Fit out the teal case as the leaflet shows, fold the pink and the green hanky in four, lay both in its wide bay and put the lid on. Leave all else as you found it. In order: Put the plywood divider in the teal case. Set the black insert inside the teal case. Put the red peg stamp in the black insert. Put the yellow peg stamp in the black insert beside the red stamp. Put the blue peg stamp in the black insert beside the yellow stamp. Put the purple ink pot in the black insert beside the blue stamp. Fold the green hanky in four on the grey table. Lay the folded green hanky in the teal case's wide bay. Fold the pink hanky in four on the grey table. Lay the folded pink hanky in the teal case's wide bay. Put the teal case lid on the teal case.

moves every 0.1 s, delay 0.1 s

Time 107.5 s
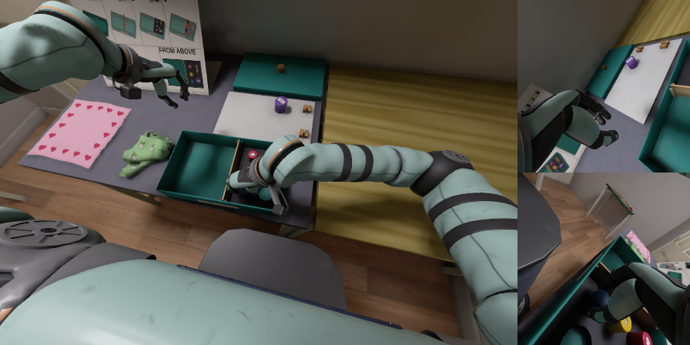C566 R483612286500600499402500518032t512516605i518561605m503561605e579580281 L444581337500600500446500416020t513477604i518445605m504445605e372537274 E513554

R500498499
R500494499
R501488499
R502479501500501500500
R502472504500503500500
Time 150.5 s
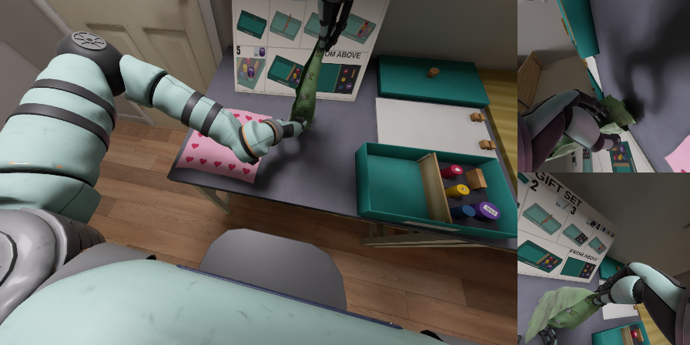C566 R528555343502600501576498565000t513536606i518543606m503538606e572510285 L516606337507553585400500508032t513483604i517438605m504438606e427546319 E513554

hold
L500498499
hold
hold
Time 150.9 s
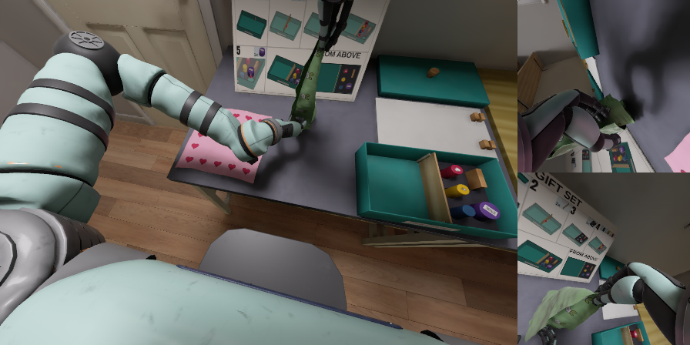C566 R528555343502600501576498565000t513536606i518543606m503538606e572510285 L516606337507553584400500508032t513483604i517438605m504438606e427546319 E513554

hold
hold
L500498500501506500500t500495500i500506500m500506500e497493500
L500498502501512500500
L499499502500516500500t500495500i500506500m500506500
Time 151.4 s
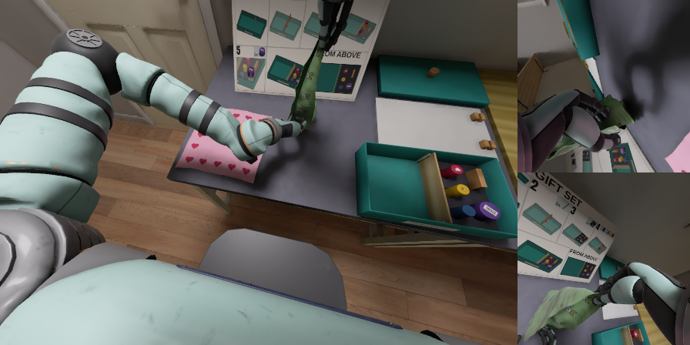C566 R528555343502600501576498565000t513536606i518543606m503538606e572510285 L516606337510553584401500512030t513482604i517439606m504439606e426544319 E513554

L498499503500517500500t500496500i500506500m500506500
L499498502500514500500t500496500i500506500m500506500
L501498500500510501500t500496500i500506500m500506500
L502499499500505501500t500496500i500506500m500506500
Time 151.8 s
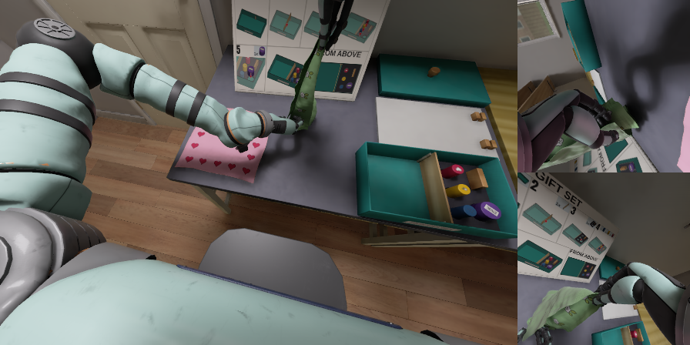C566 R528555343502600501576498565000t513536606i518543606m503538606e572510285 L516605338529553580406500534017t513477604i517447606m504447606e420541317 E513554

L503499499500502500500t500496500i500506500m500506500
L503498498t500496500i500507500m500506500
L503498497t499496500i500507499m500506499
L503498497t499495500i500507498m500506499
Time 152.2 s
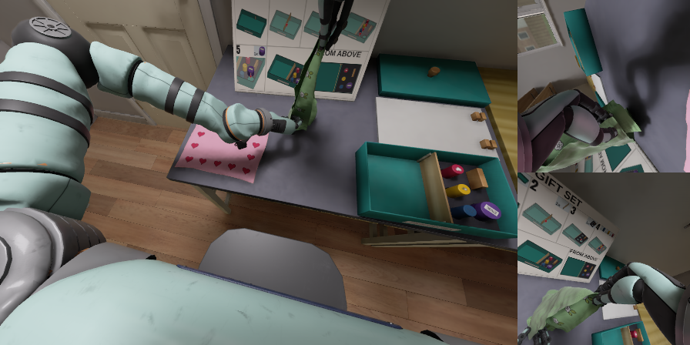C566 R528555343502600501576498565000t513536606i518543606m503538606e572510285 L517605338533553578408500539005t513472604i517454606m504454606e420541317 E513554

L503498498t500495500i500506498m500506499
L503498498t500495500
L503499498t500493500m500503500
Lt501493498i500503499m500502499
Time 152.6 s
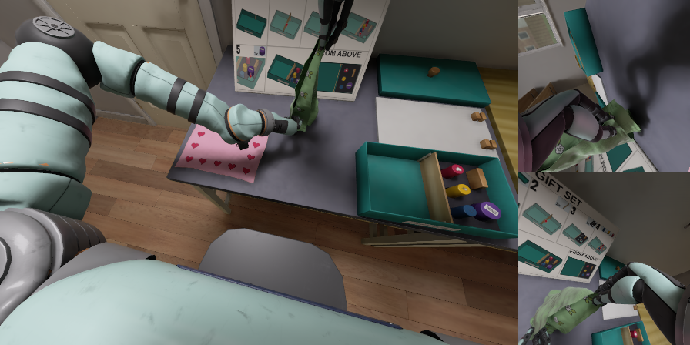C566 R528555343502600501576498565000t513536606i518543606m503538606e572510285 L518605337533553578408500539000t512470605i518458605m504460606e421541317 E513554

Lt501488496i499507497m500504498
L500498499t502483494i498511496m500507497
Lt502483494
Lm501506497
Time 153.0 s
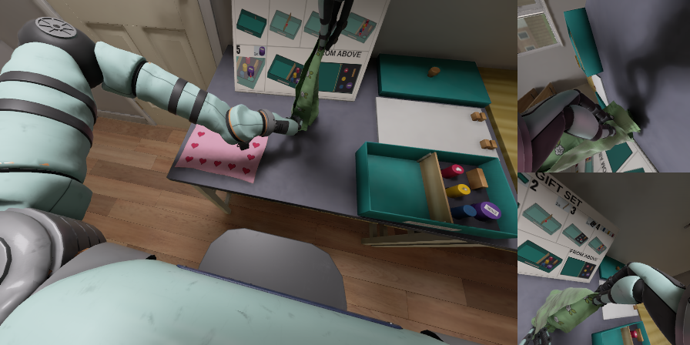C566 R528555343502600501576498565000t513536606i518543606m503538606e572510285 L518605337533553578408500539000t512469605i518459605m503461606e421541317 E513554

hold
hold
hold
hold
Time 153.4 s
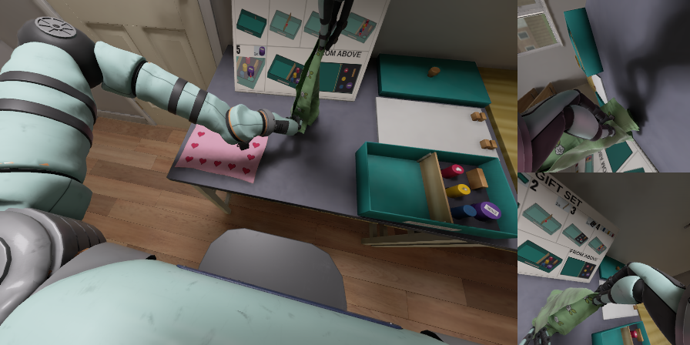C566 R528555343502600501576498565000t513536606i518543606m503538606e572510285 L518605337533553578408500539000t511469605i516458605m503461606e421541317 E513554

hold
hold
hold
hold
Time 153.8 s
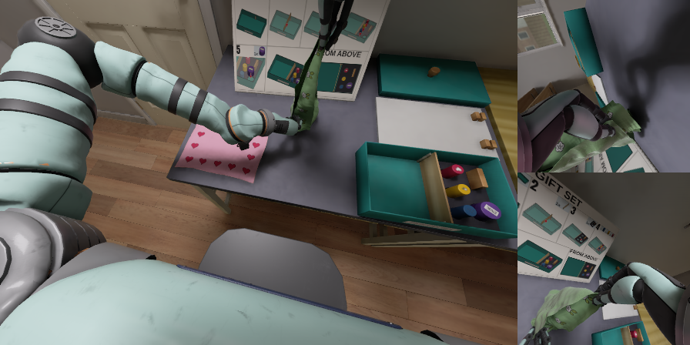C566 R528555343502600501576498565000t513536606i518543606m503538606e572510285 L518605337533553578408500539000t511469605i516458605m503461606e421541317 E513554

hold
hold
hold
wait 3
R502499495500499500500 L496495496497501501500
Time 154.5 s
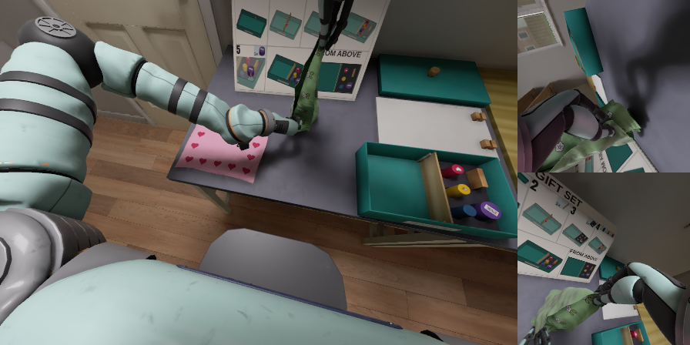C566 R528555343502600501576498565000t513536606i518543606m503538606e572510285 L518605337533553578408500539000t511469605i516458605m503461606e421541317 E513554

R504499491500497500500 L490490493494503502500
R507498484500495500500 L481484488491506504500
R510498478500492500500 L474480485487508507500
R512497475500490501500 L470475482484509509500
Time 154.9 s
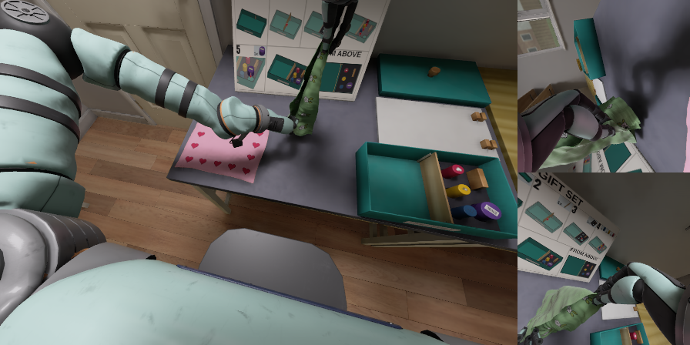C566 R530555339502600501573498568000t513536606i518543606m503538606e576509283 L514602334535560572410500543000t511469605i516458605m503461606e417534315 E513554

R513498474500490500500e529506490 L470472481483510510500
R514499473500489500500 L474469482482511511500
R514499472499489500500 L478465484481511512500
R514498472499489500500 L484460487482511513500e518447475
